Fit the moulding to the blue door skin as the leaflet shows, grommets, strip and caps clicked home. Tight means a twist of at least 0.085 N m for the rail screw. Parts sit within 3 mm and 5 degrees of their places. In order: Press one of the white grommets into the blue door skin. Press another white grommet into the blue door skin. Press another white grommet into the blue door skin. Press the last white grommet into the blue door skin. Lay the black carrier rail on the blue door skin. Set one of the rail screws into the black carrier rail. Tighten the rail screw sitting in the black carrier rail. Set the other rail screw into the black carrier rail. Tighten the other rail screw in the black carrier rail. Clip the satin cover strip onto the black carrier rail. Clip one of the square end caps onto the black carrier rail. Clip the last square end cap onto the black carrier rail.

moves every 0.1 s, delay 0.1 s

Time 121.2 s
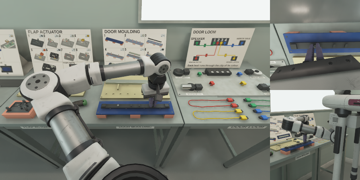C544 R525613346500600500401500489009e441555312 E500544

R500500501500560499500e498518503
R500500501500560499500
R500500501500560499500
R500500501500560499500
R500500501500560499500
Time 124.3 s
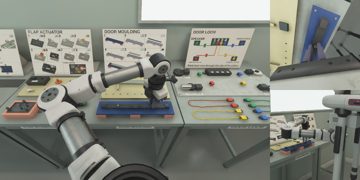C544 R525614347500600500551500414016e441570315 E500544

R500500500500477500500
R500500500500456500500
R500500499500444500500
R499500500500442500500
R500500500500442500500
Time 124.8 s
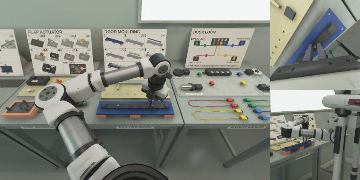C544 R525614347500600500586500449016e441568314 E500544

R500500500500441501500
R500500500500441501500
R500500500500441500500
R500500500501441500500
R500500500500441500500e499490497
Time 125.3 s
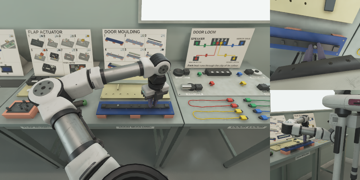C544 R525614347500600500589500546016e441562313 E500544

R500500500500442500500
R500500500500442500500
R500499500501441501500
R500499500500441500500
R500500500500441500500
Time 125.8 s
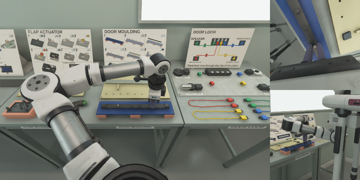C544 R525614347500600500508500600016e441555312 E500544

R500500500500442500500
R500500500501442501500e503485497
R500500500501441501500
R500500500500441500500e502489497
R500500500500441500500e499499499
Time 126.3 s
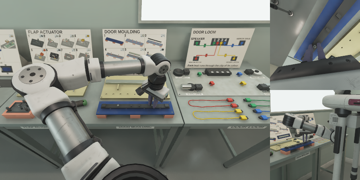C544 R525614347500600500419500559016e442547310 E500544

R500500500500442500500
R500500500501442500500e501503501
R500500500501441501500e499503501
R500500500500441501500
R500500500500441500500e501498500
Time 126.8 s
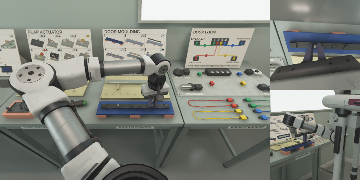C544 R525614347500600500407500463016e442547310 E500544

R500500500500442500500e499502500
R500500500500442500500
R500500500500445500500
R500500500500464501500e502490497
R500500500500485500500
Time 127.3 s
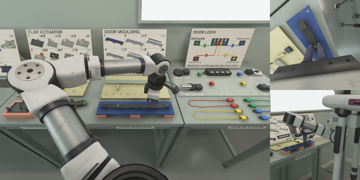C544 R525614347500600500481500402016e443543309 E500544

R500500500500497500500
R500500500500500500484
hold
hold
R500500500
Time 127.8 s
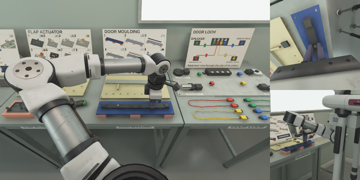C544 R525614347500600500495500400016e443543309 E500544

hold
hold
R500500501500503500500
R500500501500522500500
R500500501500543500500
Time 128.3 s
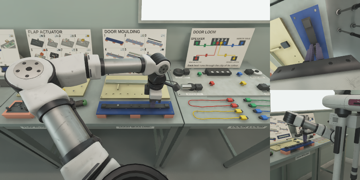C544 R525614347500600499491499400009e443543309 E500544

R500500501500555499500
R500500501500557499500
R500499501500558499500
R500499501500558499500
R500499501500558499500
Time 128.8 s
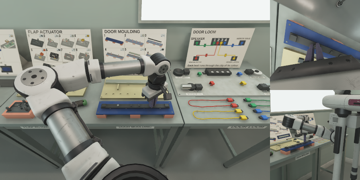C544 R525614346500600499414500448009e442550311 E500544

R500499501501558499500
R500499501501558499500e499518504
R500499501500557499500
R500499501500557499500
R500499501500557499500
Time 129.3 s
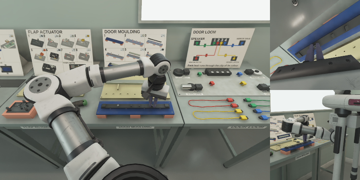C544 R525614346500600500410500544009e441558313 E500544

R500499501500558499500
R500499501500558500500
R500499501500557500500
R500499501500557499500
R500499501500558499500
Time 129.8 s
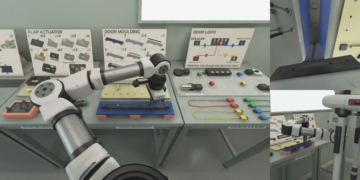C544 R525614346500600500487500599009e441564314 E500544

R500499501500558499500
R500499501500557500500e501501501
R500499501500557500500e499494499
R500499501500558499500
R500499501500558499500
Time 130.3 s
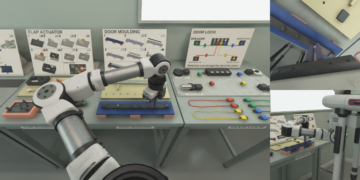C544 R525614346500600500576500565009e441567314 E500544

R500499501500558500500
R500500500500557500500e500498500
R500500500500558500500e499490498
R500500500500554499500
R500500500500536500500
